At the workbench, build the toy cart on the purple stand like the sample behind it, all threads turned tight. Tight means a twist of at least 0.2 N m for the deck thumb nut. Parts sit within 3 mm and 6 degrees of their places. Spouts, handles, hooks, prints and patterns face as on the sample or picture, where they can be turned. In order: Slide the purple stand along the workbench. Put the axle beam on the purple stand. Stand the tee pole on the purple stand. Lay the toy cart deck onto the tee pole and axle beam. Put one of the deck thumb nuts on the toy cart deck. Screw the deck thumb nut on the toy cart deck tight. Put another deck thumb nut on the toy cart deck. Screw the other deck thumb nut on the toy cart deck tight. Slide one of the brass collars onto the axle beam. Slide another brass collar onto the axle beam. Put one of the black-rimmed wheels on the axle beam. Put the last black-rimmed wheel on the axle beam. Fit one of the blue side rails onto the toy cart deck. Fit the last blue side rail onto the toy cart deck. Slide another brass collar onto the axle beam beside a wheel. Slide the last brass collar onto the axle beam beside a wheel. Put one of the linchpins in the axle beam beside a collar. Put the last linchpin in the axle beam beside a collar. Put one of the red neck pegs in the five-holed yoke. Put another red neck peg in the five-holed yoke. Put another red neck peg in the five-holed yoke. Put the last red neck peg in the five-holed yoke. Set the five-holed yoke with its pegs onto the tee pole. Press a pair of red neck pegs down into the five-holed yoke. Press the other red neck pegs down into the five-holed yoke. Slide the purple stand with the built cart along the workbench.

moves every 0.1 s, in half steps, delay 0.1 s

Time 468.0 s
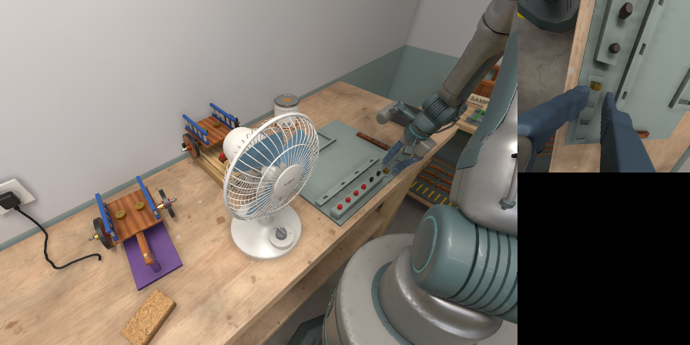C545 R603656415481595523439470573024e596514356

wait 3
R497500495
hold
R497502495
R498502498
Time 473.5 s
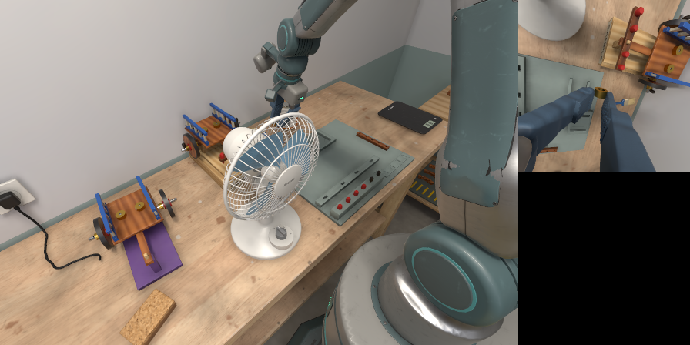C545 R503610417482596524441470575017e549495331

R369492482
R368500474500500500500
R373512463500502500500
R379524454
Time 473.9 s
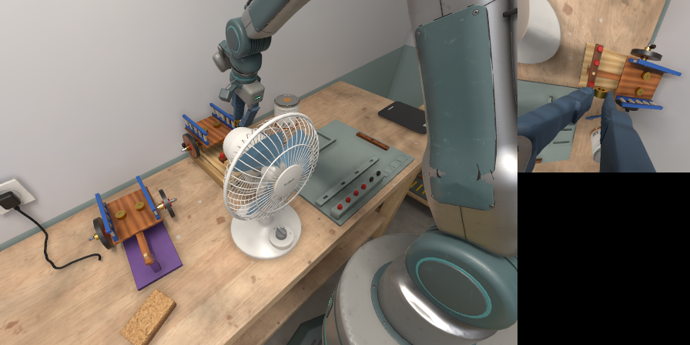C545 R476608413482596524441470575017e537499332

R390540442502504502500
R401554432500506502500
R413566423500506502500
R422576421500506502500
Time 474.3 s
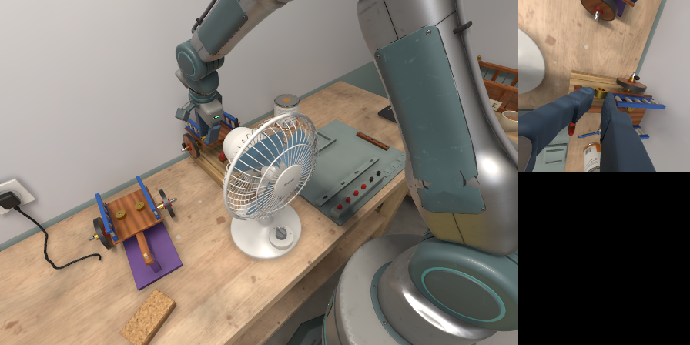C545 R453615402483595525443470577017e523505331

R429584424500506502500
R436590432500506502500
R452596448500504502500
R471598467
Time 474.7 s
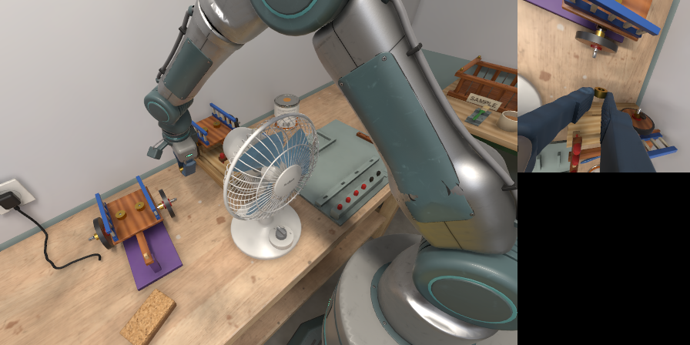C545 R437631387484595525447470579017e510512329

R489586485
R499568496
R502546498500500500500
R502530498
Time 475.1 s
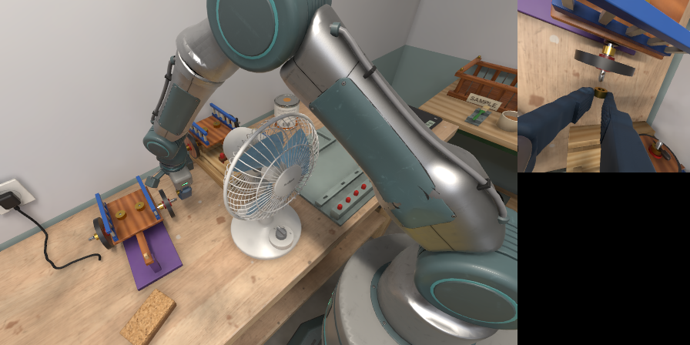C545 R433649383483595525448470580017e501521331

R502514498
hold
hold
hold
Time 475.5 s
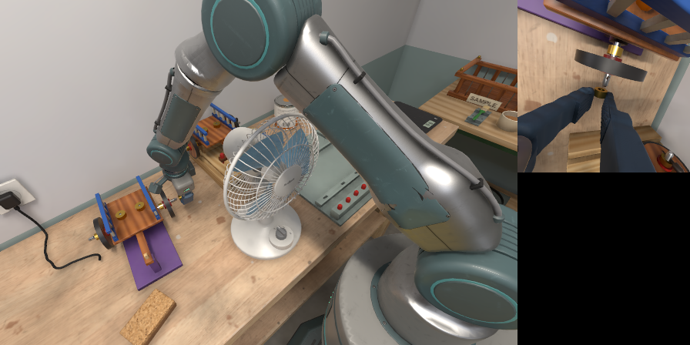C545 R433653382484595525448470580017e500523332

hold
R502500500
R504500501
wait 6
R497500497500502502500
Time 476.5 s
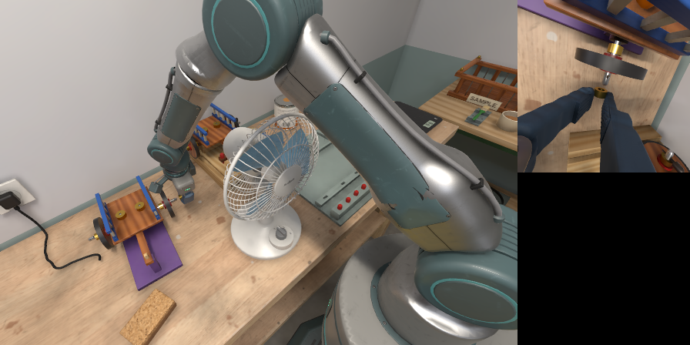C545 R433653383484595525448470580017e500523332

R493498496500504502500
R493498496
hold
R500502498500500502500
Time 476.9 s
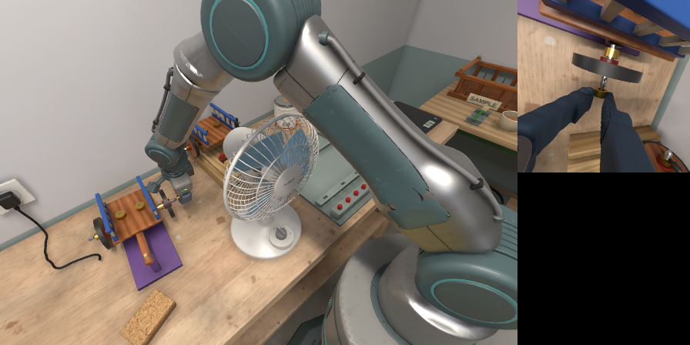C545 R432652382483595525450470581017e499523332

hold
hold
R502500500
hold
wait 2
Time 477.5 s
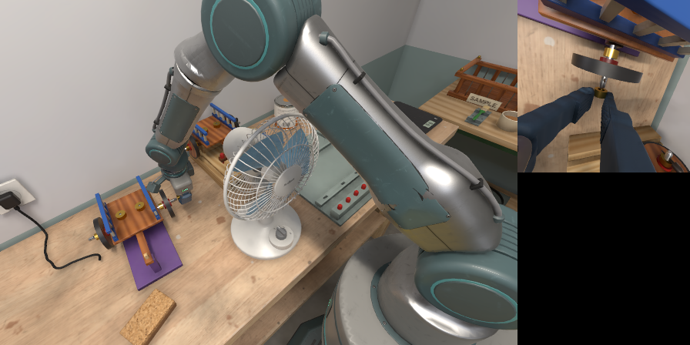C545 R432653382483595525450470581017e499523332

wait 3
R499500496
R495500495
R492500492
R490500491
R484500488
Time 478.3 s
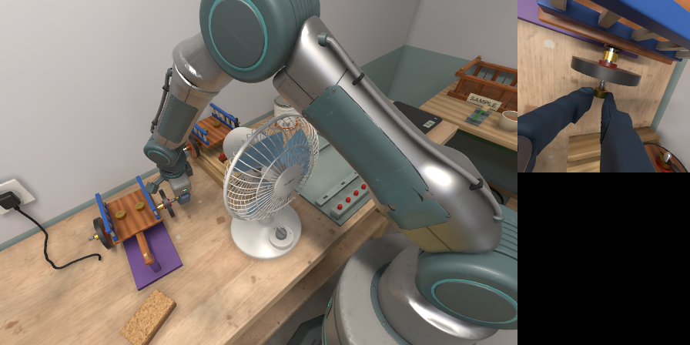C545 R431652382483595525450470581017e499523332

R481500485
R481502485
R482502488
R490502491
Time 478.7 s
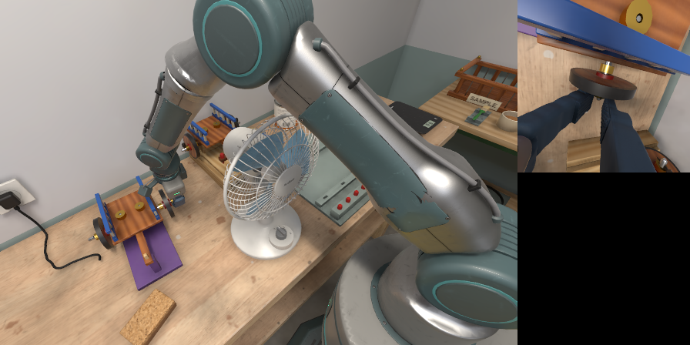C545 R427652379483595525450470581017e497525330

hold
hold
hold
R502500498500500500510
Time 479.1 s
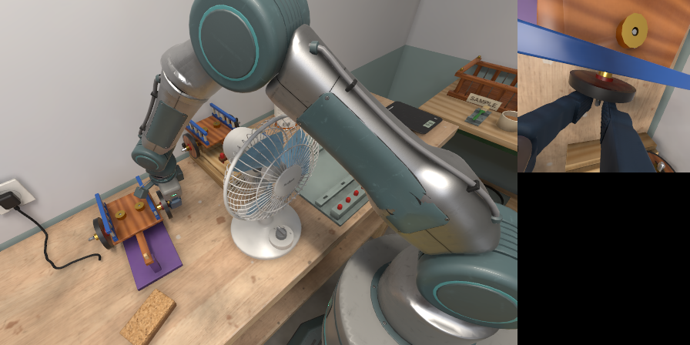C545 R425653378483595525450470581017e496525330

R502500498500500500507
hold
hold
hold
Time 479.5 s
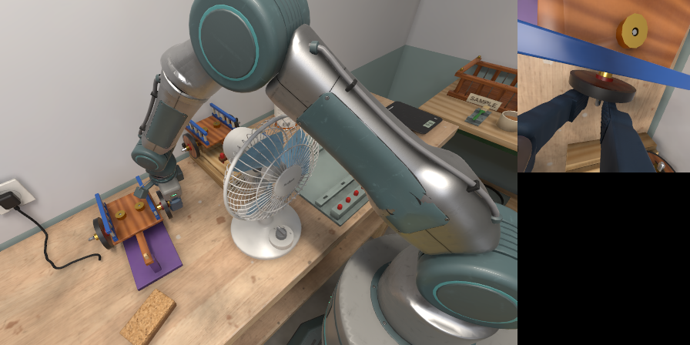C545 R425652378483595525450470581024e496525330

hold
R502496500
R503490503
R503470505
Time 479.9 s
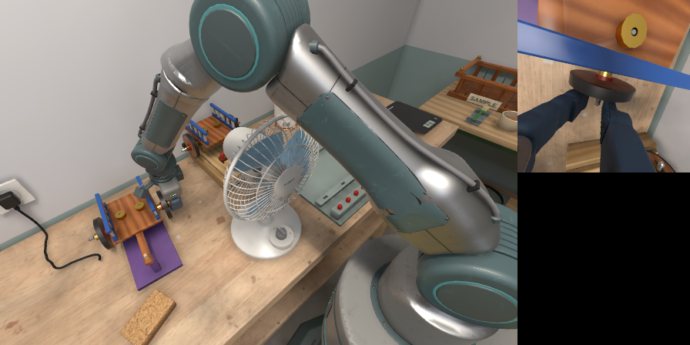C545 R425652378483595525450470581024e496525330

R505446503
R514422509
R532406524
R554404543
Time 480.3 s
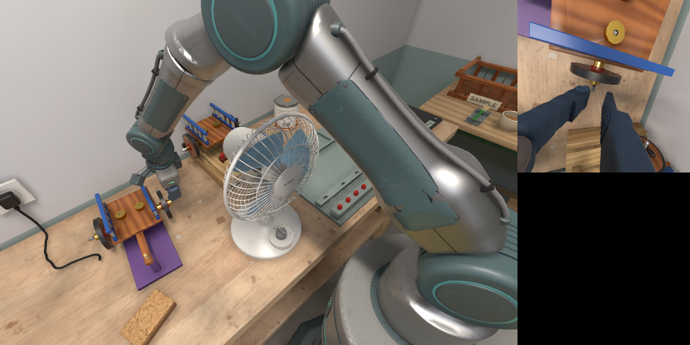C545 R427640380483595525450469581024e501519328

R574412560498498498500
R588426572
R595434577
R599438578500498500500
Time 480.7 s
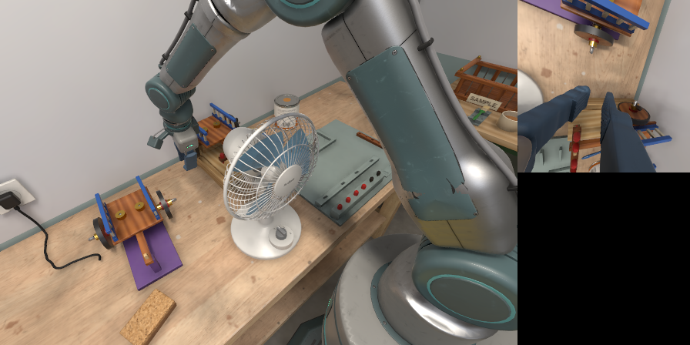C545 R442622393483596524449471581024e515509329

R602442575
R610452566498498498500
R618462558
R627472547498498498500
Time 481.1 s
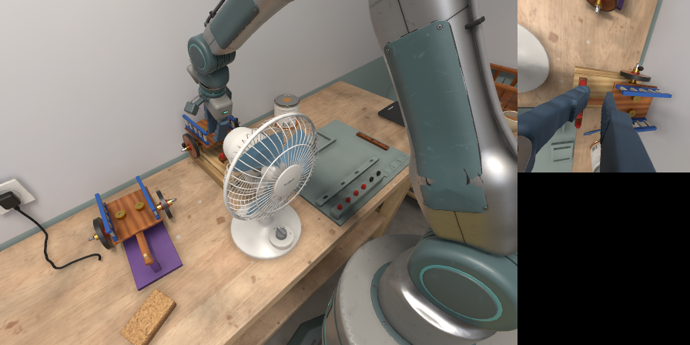C545 R464611408483596523447471580024e528502332

R634482533
R637492521498498498500
R639500509
R639510501498498498500
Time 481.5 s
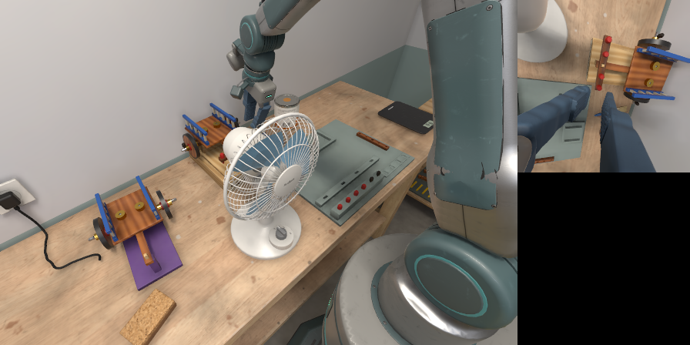C545 R491607415483596522446472579024e542497331

R640516491
R637522484498498498500
R636526480499498496500
R634530477499498496500
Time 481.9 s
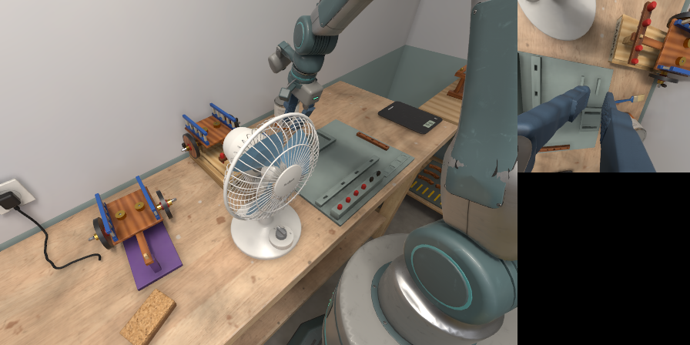C545 R519611413483596521444473579024e554493328

R635532475499498496500
R635534474498496498500
R633538473
R633540475498498498500
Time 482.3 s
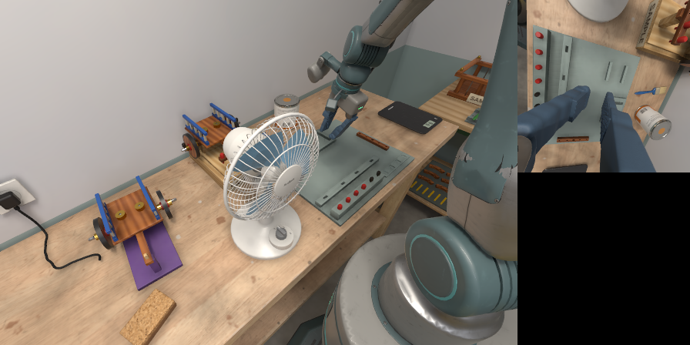C545 R547617409484597520442474577024e563492326

R631544473497498495500
R628554472497496495500
R622566470497494495500
R605576473497496495500
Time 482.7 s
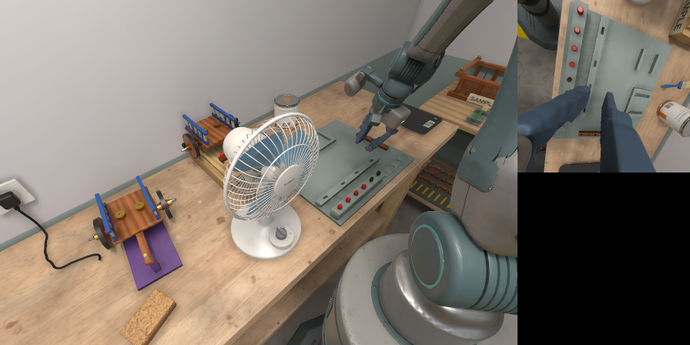C545 R573626404484597518440476576024e572493329

R579584477497496495500
R547582484
R521570490
R505552495
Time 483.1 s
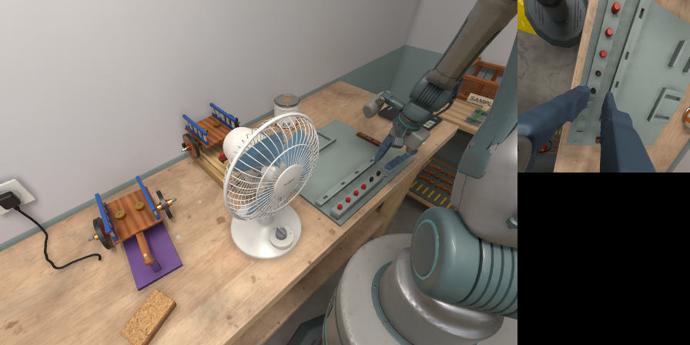C545 R588642400485598516438478575024e582499340

R500538498
R500524498500500498500
R498512498
hold
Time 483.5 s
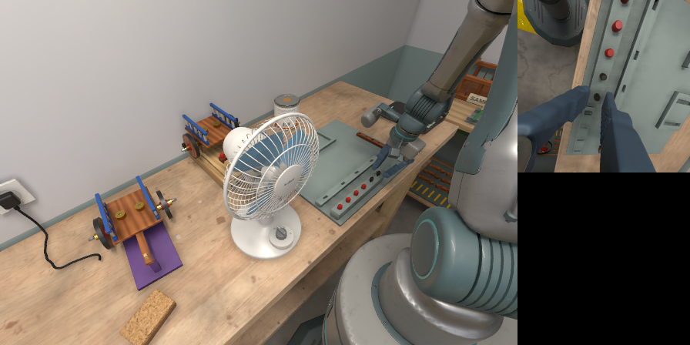C545 R588649400486598516438479575024e584503346

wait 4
R498500498
hold
hold
R498502498
hold
hold
hold
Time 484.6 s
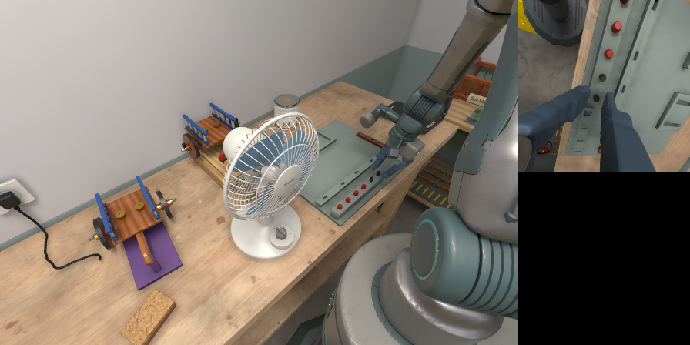C545 R588649400486598516437479575024e584503346

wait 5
R500510500500500500493
R500520500
R500526500
R498526498
R498522498
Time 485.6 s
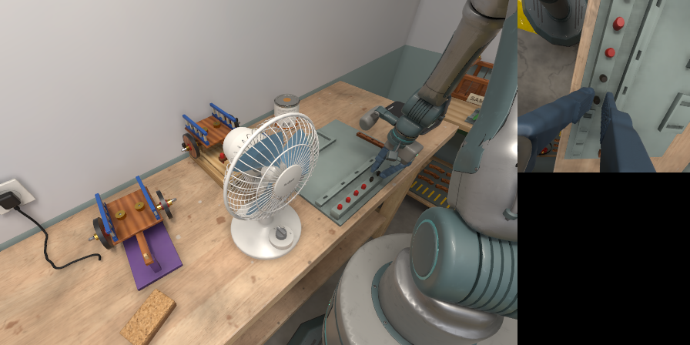C545 R588651401486598516437479575017e585505349

R498520498
R500512498
hold
hold
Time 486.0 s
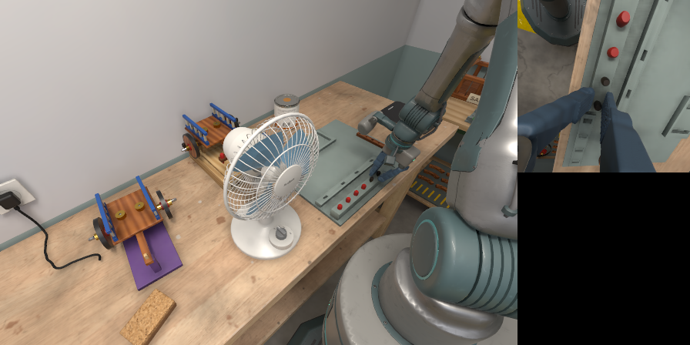C545 R588656401486598516437479575017e585507352

hold
R498502498500500500493
hold
hold
hold
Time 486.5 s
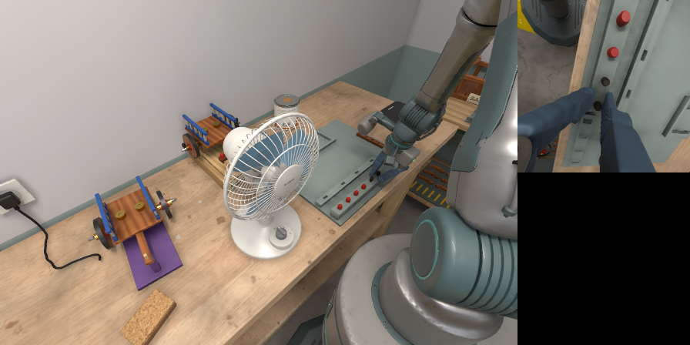C545 R588656401486598516437479575012e585508352

hold
hold
R500502498500500500497
hold
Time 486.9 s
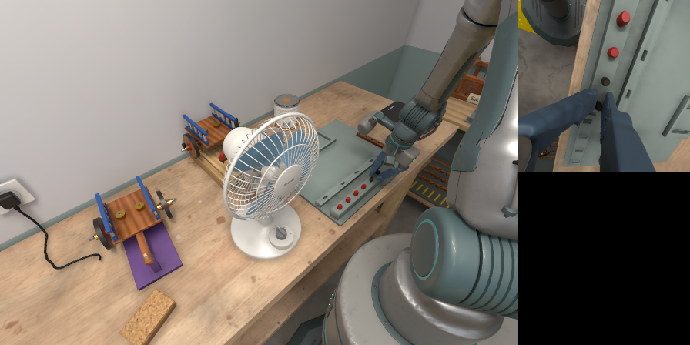C545 R588656401487598516437479575011e585507352

hold
R498486498
R498468498
R500448498
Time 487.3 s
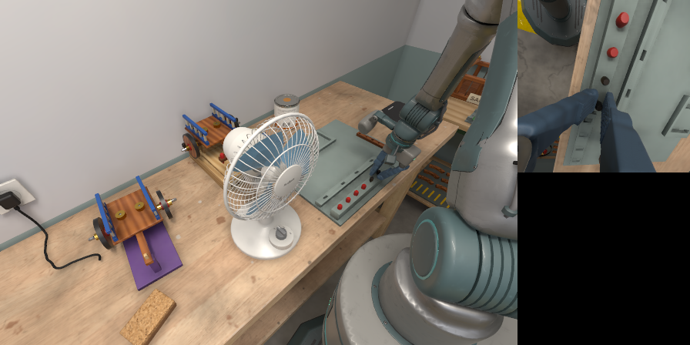C545 R588654401487598516437479575011e585507351

R498434500
R481414502
R456402504
R424406507500502500500
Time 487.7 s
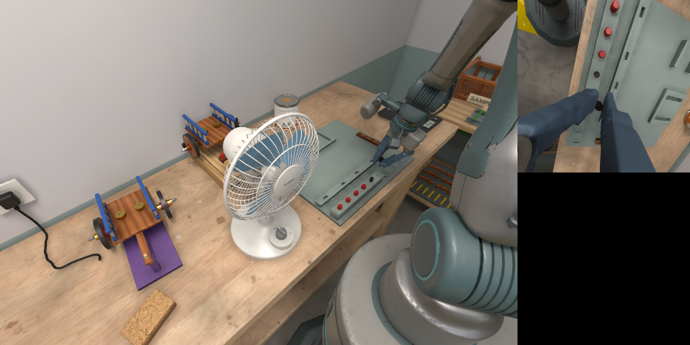C545 R585639401487598516437479575011e581499341

R399420512
R382434514
R375442517498502502500
R373446516
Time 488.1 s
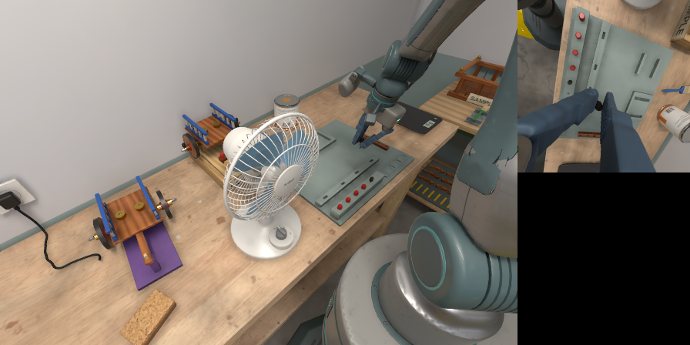C545 R564622404487598516438480576011e570492328

R370450513500502502500
R368454511
R367458508500502502500
R367460508
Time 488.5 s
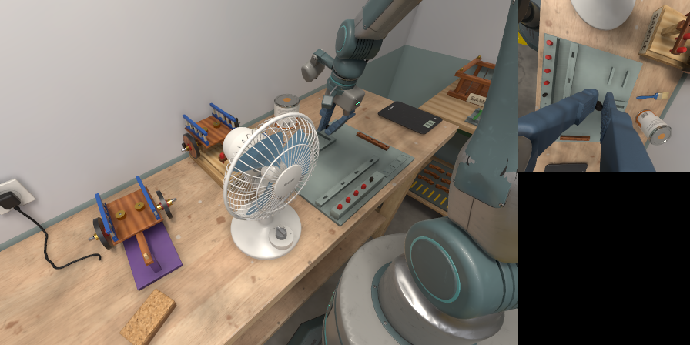C545 R538612406488598516439480577011e562491323

R365462506
R363466506
R364468504
R363472499500502502500
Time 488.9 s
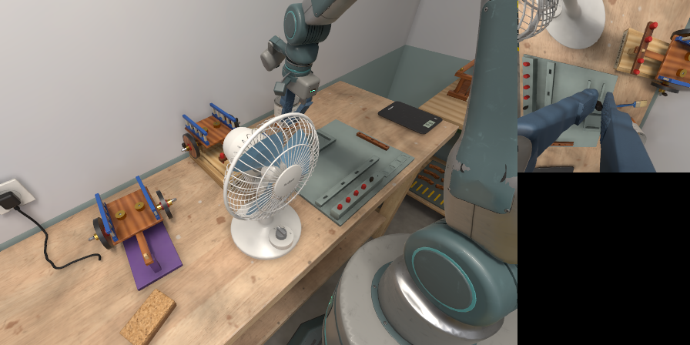C545 R511604408488598515440481578011e553492324

R362476495
R361484487
R364488477
R364496465
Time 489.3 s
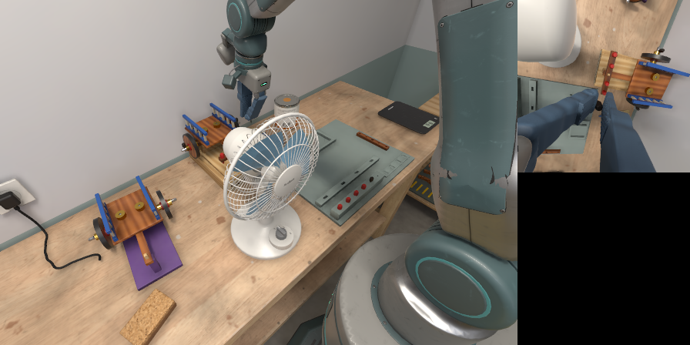C545 R483599406489598515441481579011e542495327

R366502457499502504500
R370510450
R373516444500502502500
R377520437500502502500
